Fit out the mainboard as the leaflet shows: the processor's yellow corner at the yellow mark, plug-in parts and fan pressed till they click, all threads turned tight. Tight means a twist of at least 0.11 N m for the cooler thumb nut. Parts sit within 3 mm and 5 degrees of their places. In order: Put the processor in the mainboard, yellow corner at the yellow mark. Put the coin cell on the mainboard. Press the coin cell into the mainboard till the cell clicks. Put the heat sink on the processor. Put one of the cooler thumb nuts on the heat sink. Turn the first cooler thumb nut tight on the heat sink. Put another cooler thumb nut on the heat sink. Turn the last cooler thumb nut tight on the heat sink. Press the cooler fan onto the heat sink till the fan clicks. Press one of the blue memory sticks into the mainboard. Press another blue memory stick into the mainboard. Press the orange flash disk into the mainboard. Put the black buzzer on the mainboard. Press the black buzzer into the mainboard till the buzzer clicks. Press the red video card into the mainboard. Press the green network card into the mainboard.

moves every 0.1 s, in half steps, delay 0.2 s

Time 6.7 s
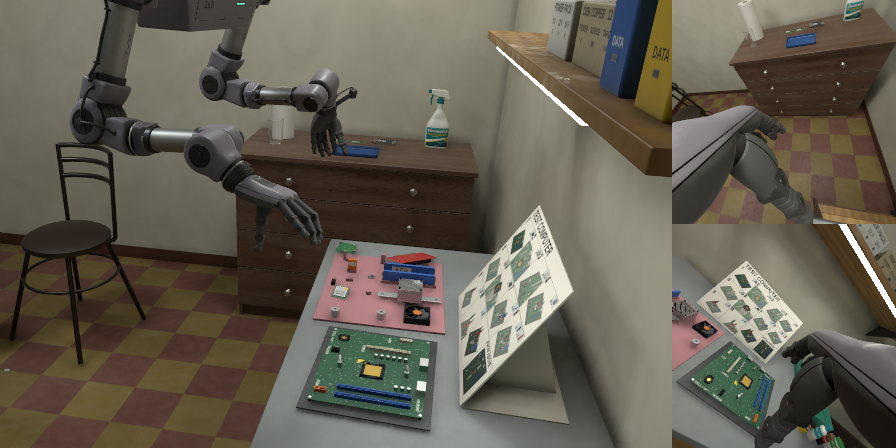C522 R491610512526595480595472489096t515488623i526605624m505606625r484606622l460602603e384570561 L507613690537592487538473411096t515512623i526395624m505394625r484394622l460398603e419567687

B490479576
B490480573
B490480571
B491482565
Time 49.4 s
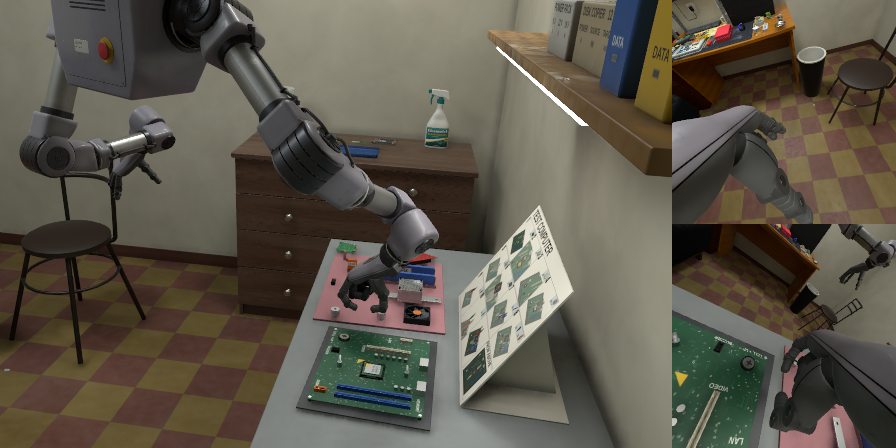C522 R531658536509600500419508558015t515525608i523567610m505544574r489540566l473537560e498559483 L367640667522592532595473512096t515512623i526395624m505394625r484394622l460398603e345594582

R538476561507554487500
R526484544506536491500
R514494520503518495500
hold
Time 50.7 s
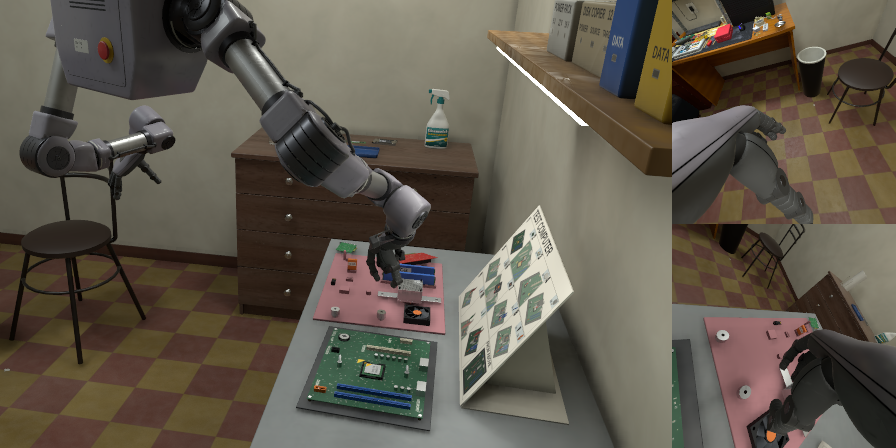C522 R541651552520598497457511590051t515508623i524591625m505556609r489540566l473537560e498558482 L367640667522592532596473512096t515512623i526395624m505394625r484394622l460398603e345594582

Rt500494499m500517500
hold
hold
R506500510502508499500t500507502i500497501m500496500
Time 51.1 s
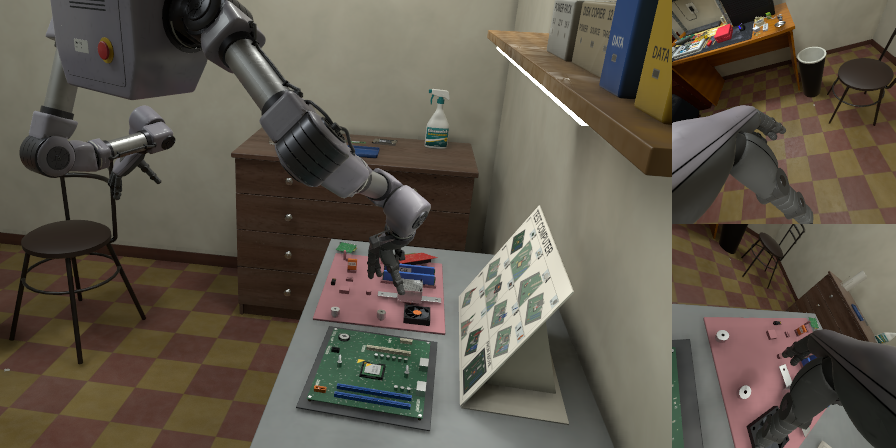C522 R541651552520598497457511590096t515489623i526605625m505605626r489540566l473537560e498558482 L367640667522592532596473512096t515512623i526395624m505394625r484394622l460398603e345594582

R515500522503520495500t500511502i499493501m500493500
R525498541509536490500t500511501i499490500m500490500
R535498558512550484500t500509500i499491500m500489500
R542496570515560483500t500502499i500495498m500495500
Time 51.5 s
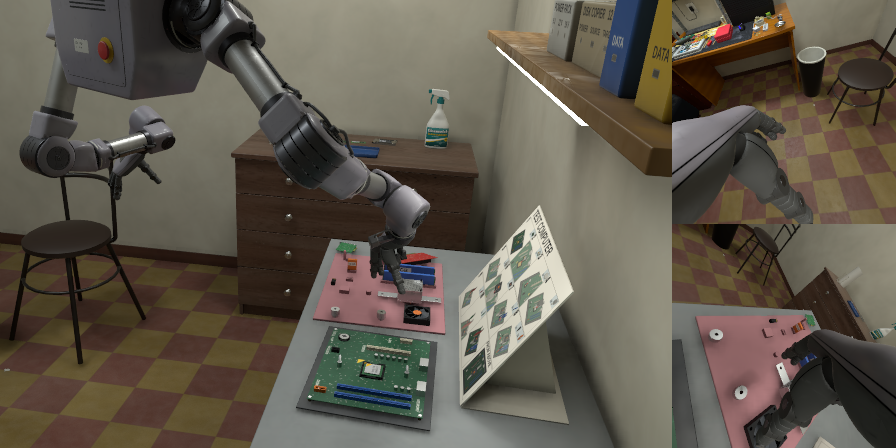C522 R543651555522597497466511593088t515496625i525598627m505601625r489540566l473537560e495562483 L367640667522592532596473512096t515512623i526395624m505394625r484394622l460398603e345594582

R544498571515560483500t500503500i500501499m500496500
R540510555512546486500i500499500m500498500
R529522532509528490500t500505500m500497499l500500499
R517520513503514495500t500501500i500499500m500499500l500501500
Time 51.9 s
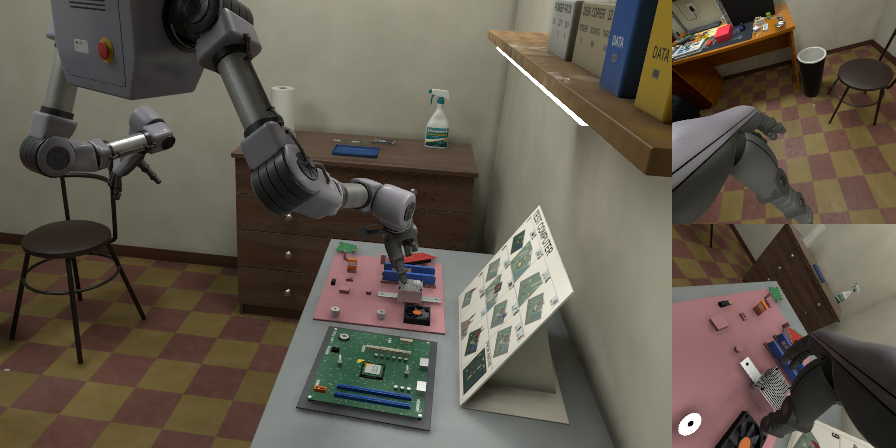C522 R552651568531595496506503600076t515502624i525593625m505593625r489540566l473537560e483579492 L367640667522592532596473512096t515512623i526395624m505394625r484394622l460398603e345594582

R505510503t500502500i500499500m500499500
Rt500498500l500500501
hold
R498502500
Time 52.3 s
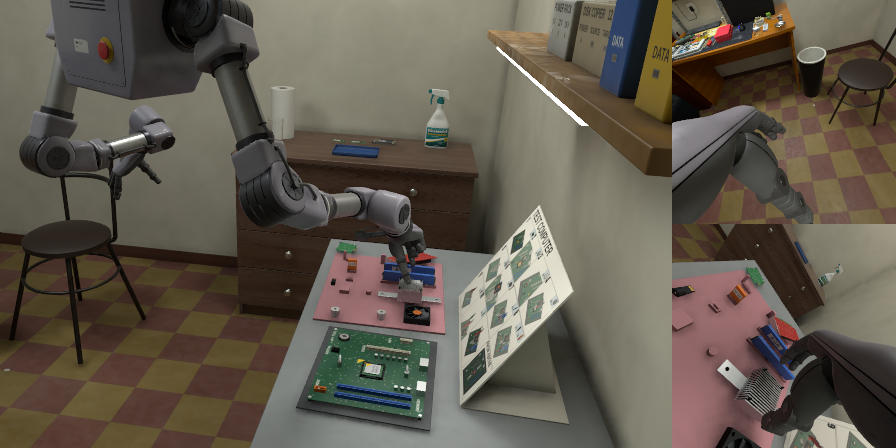C522 R555654571533594495515500599071t515504625i525591626m505591625r489540566l473538559e481583497 L367640667522592532596473512096t515512623i526395624m505394625r484394622l460398603e345594582

R500516500
R502530500500502500500
R504538501502502499500
R506540501
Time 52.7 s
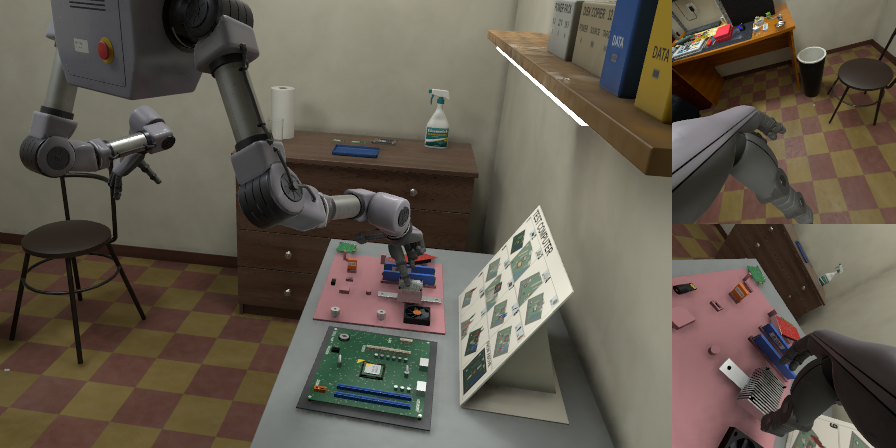C522 R555657571533594495515500599073t515503625i524591626m505590625r489540566l473538560e480585499 L367640667522592532596473512096t515512623i526395624m505394625r484394622l460398603e345594582

R509536498
R508526500
R506516500
R504510499
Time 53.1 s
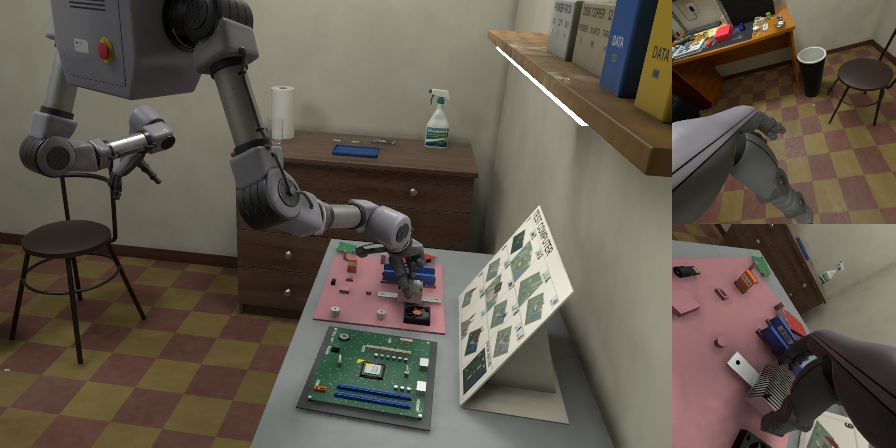C522 R557664571534594496516499599073t515503625i524591626m505590625r489540566l473538560e479588503 L367640667522592532596473512096t515512623i526395624m505394625r484394622l460398603e345594582

hold
hold
hold
Rt500502500i500498500m500497500
Rt500504500i500496500m500495500
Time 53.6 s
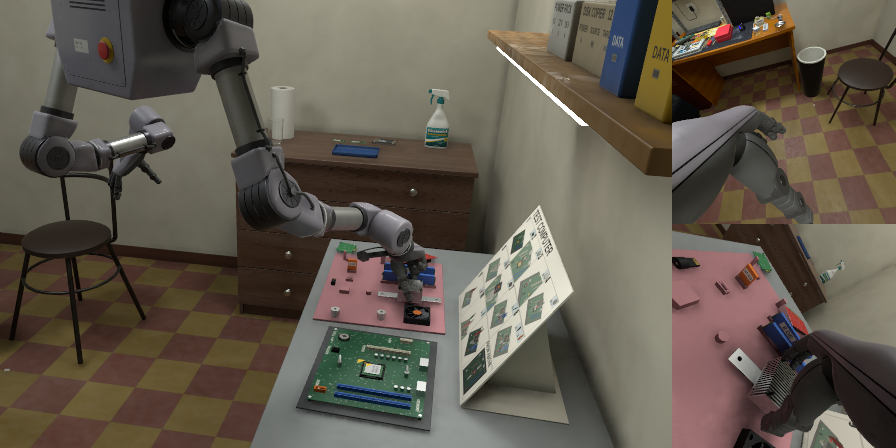C522 R557665571534594496516499599072t515503625i524591626m505590625r489540566l473538560e479588504 L367640667522592532596473512096t515512623i526395624m505394625r484394622l460398603e345594582

Rm500495500
Rt500504500i500496500m500495500
Rt500504500i500496500m500495500
Rt500504500i500496500m500495500
Rt500504500i500496500m500495500
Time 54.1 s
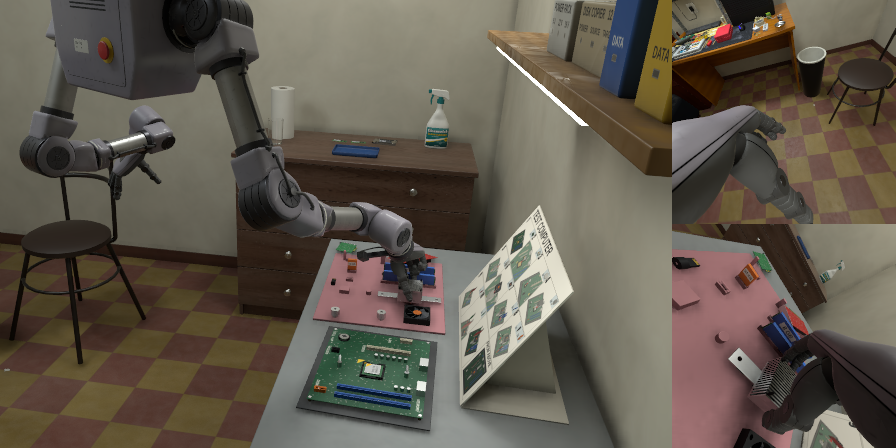C522 R557665571534594496516499599063t515507625i524586626m505584625r489540566l473538560e479588504 L367640667522592532596473512096t515512623i526395624m505394625r484394622l460398603e345594582

Rt500504500i500496500m500495500
Rt500499500i500495500m500500499
Ri500495500
Ri500500499m500499500
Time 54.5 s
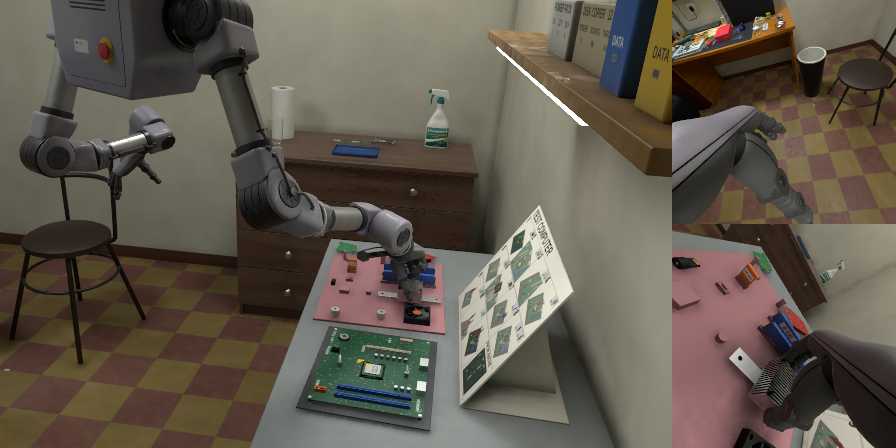C522 R557665571534594496516499599056t515510625i524581626m505580626r489540566l473538560e479588504 L367640667522592532596473512096t515512623i526395624m505394625r484394622l460398603e345594582

Rt500512499i500496499m500494499r500500499l500500498
Rt501524497i499491499m500489498r500500497
Rt502531494i499487498m500486496l500500497
R500500500t502529495m500486497r500500497
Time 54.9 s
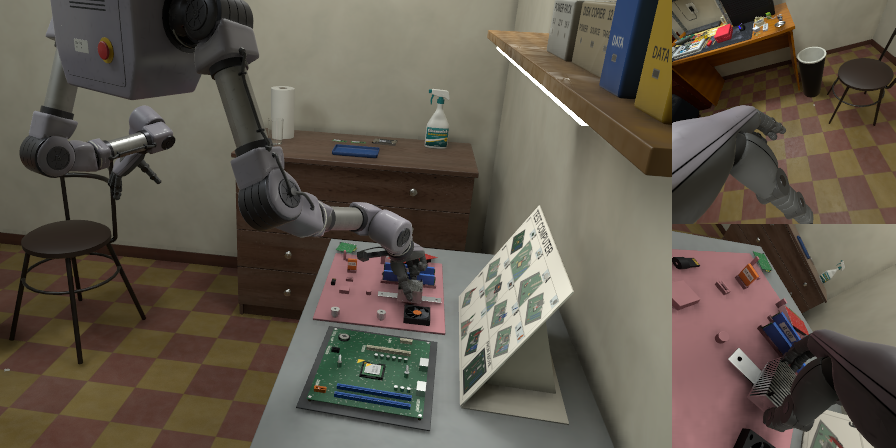C522 R557665571534594496516499599054t515511624i523579625m505579625r489540565l473538559e479588504 L367640667522592532596473512096t515512623i526395624m505394625r484394622l460398603e345594582

Rt502530494i499485498m500484496r500500497l500500498
Rl500500498
Rt503530494r500500497l500500498
hold
R498488500r500501497l500501498
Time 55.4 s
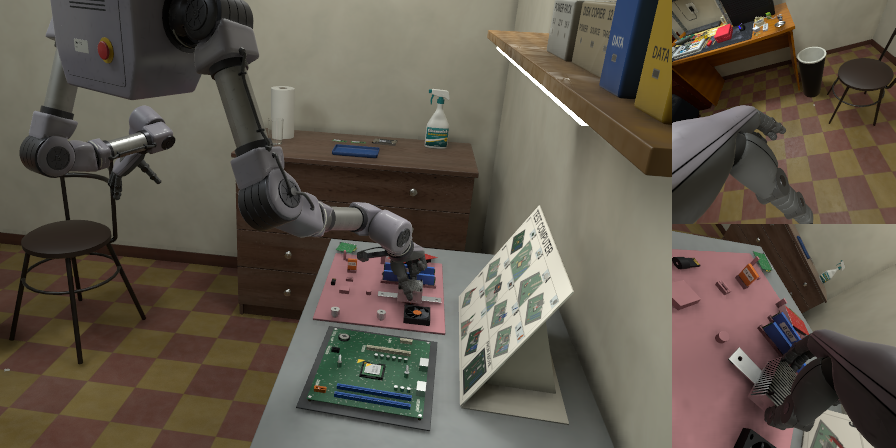C522 R557665571534594496516499599052t515511624i523579625m505579625r489540560l473538555e479588504 L367640667522592532596473512096t515512623i526395624m505394625r484394622l460398603e345594582

R498464500500498500500
R486440499500482502500
R468422498500458502500r500501499l500501498
R455426497499448504500
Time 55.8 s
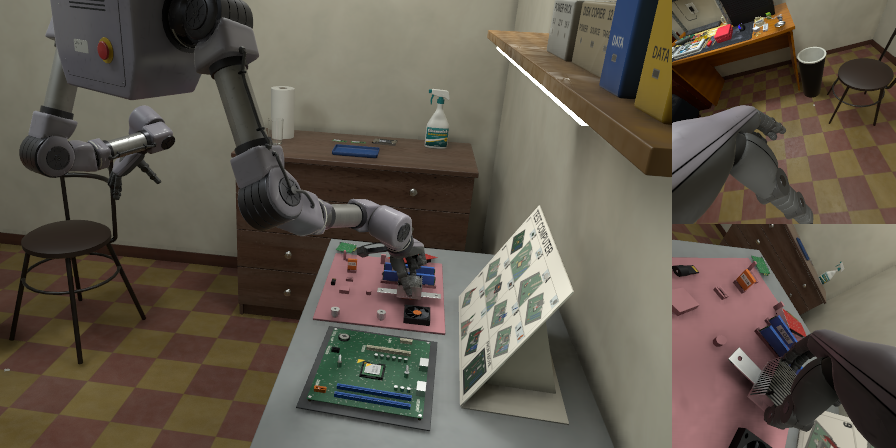C522 R556659571534594497511499599052t515512624i523579625m505579625r488541557l473539553e481585499 L366640667522592532596473512096t515512623i526395624m505394625r484394622l460398603e345594582

R459442498499454504500
R473466501500470502500r500501499l500501499
R487486501500484502500
hold
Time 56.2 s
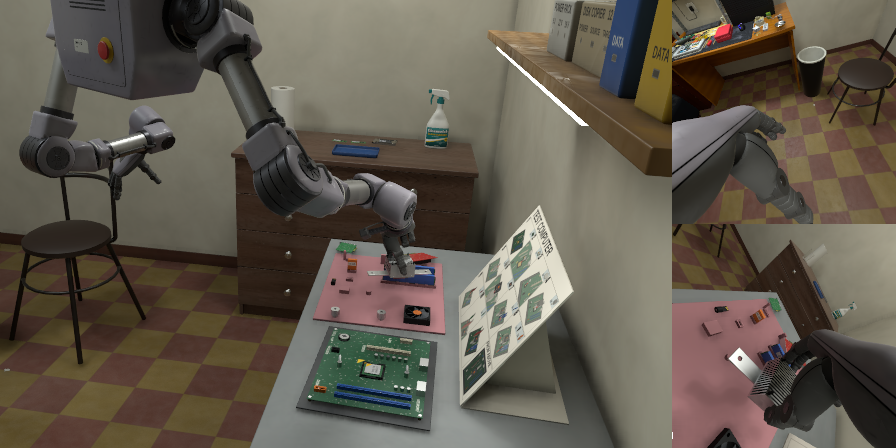C522 R549647571532594506481500598052t515512624i523579625m505579625r488542557l472540552e489572488 L367640667522592532595473512096t515512623i526395624m505394625r484394622l460398603e345594582

hold
hold
R500498500 B501500497
B503500490
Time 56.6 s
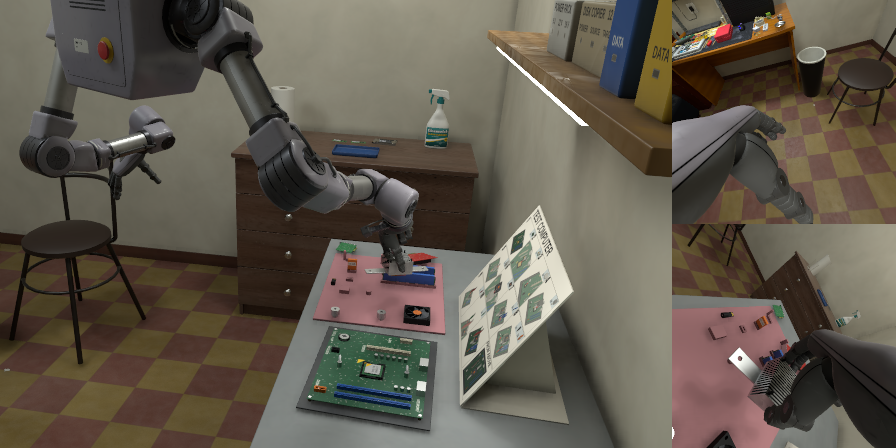C522 R548647571531595507479500598052t515512624i523579625m505579625r488542556l472540551e490571488 L367640667522592532596473512096t515512623i526395624m505394625r484394622l460398603e345594582

B507501478
B511501466
B515501454
B518501444
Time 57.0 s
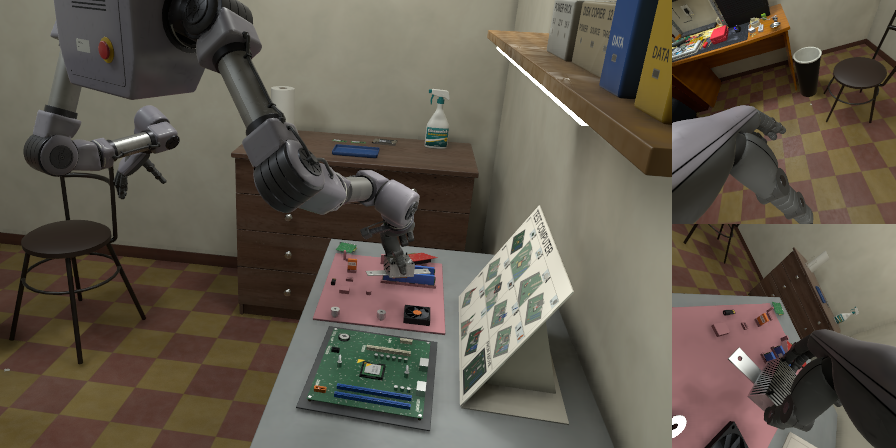C522 R549647565531595505485500599052t515512624i523579625m505579625r488542556l472540551e487571485 L373640671524592530596473507096t515512623i526395624m505394625r484394622l460398603e347594587

B520502437
B523502429
B525501424
B526501420
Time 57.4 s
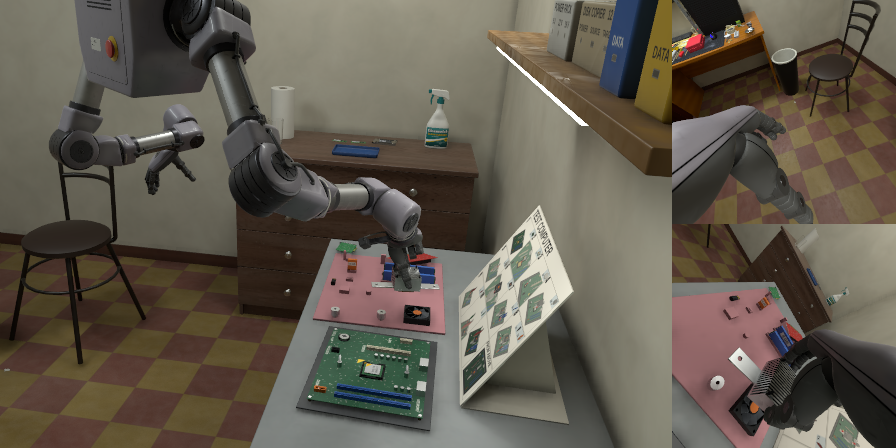C522 R551647545532595499502500600052t515512624i523579625m505579625r488542556l472540551e476571478 L397640681529592526596473490096t515512623i526395624m505394625r484394622l460398603e357594603

B526501417
B526501419
B526501419
B525501424
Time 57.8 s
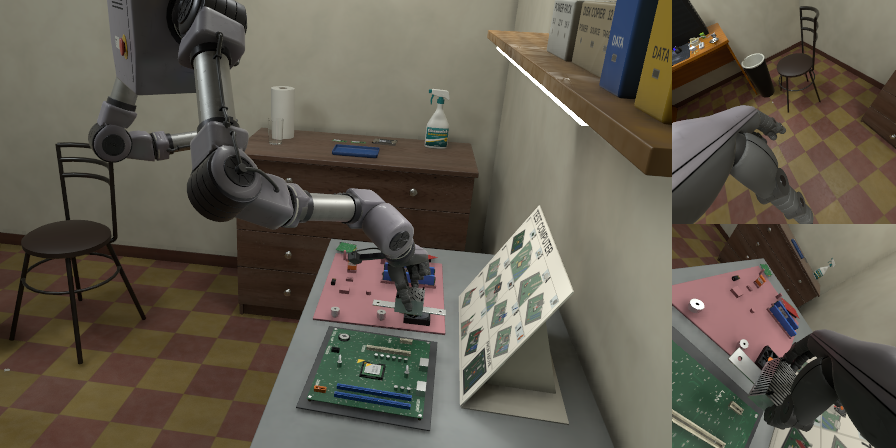C522 R548647520531595492525500597052t515512624i523579625m505579625r488542556l472540551e460571471 L430640687534592518591473468096t515512623i526395624m505394625r484394622l460398603e373594621

B523501429
B521502435
B517502444
B514501454
